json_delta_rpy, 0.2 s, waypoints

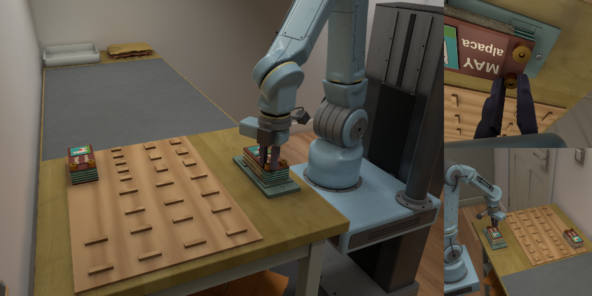R 342 126 846, 1 0 -100, -50 87 -1, 15. Camera 714 749 1247, -34 -83 -45, -92 38 -1

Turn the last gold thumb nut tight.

{"arm": {"position": {"x": 2.4, "y": 0.1, "z": 0.1}, "rotation": {"roll": 0.1, "pitch": 0.5, "yaw": -21.6}, "grip": 0.00}}
